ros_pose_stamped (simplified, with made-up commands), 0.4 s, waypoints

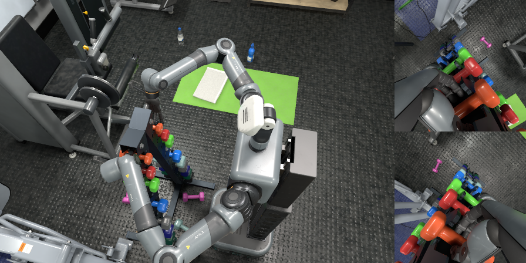R 540 -92 1171, -1 92 -40, -5 -40 -91, 17, tips 16 30 123, 25 63 125, 6 65 125, -21 140 100. L 542 75 1174, -3 -91 -41, 1 -41 91, 52, tips 17 -13 123, 27 -81 124, 6 -81 124, -22 -144 97. Base. Camera 129 503 2234, 15 -49 -86, -97 -22 -4
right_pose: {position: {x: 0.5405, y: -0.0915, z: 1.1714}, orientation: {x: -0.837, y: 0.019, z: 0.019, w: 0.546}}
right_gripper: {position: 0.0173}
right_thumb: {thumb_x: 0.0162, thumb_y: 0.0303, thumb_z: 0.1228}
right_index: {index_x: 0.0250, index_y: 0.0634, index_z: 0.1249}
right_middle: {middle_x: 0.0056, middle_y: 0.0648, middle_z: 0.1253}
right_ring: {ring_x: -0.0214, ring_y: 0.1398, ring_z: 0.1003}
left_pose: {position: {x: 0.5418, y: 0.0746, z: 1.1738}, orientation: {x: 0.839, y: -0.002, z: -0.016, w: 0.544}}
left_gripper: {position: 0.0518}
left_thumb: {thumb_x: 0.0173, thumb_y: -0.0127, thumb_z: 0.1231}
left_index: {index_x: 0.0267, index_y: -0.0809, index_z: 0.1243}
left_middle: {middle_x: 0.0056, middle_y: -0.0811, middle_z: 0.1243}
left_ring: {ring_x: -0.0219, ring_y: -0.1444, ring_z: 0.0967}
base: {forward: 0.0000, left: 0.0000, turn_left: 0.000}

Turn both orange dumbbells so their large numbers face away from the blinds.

right_pose: {position: {x: 0.5403, y: -0.0915, z: 1.1708}, orientation: {x: -0.837, y: 0.019, z: 0.019, w: 0.546}}
right_gripper: {position: 0.0524}
right_thumb: {thumb_x: 0.0190, thumb_y: 0.0075, thumb_z: 0.1231}
right_index: {index_x: 0.0264, index_y: 0.0754, index_z: 0.1247}
right_middle: {middle_x: 0.0056, middle_y: 0.0774, middle_z: 0.1247}
right_ring: {ring_x: -0.0216, ring_y: 0.1445, ring_z: 0.0973}
left_pose: {position: {x: 0.5424, y: 0.0753, z: 1.1741}, orientation: {x: 0.839, y: -0.001, z: -0.016, w: 0.544}}
left_gripper: {position: 0.0526}
left_thumb: {thumb_x: 0.0172, thumb_y: -0.0126, thumb_z: 0.1230}
left_index: {index_x: 0.0268, index_y: -0.0811, index_z: 0.1243}
left_middle: {middle_x: 0.0056, middle_y: -0.0803, middle_z: 0.1245}
left_ring: {ring_x: -0.0217, ring_y: -0.1436, ring_z: 0.0965}
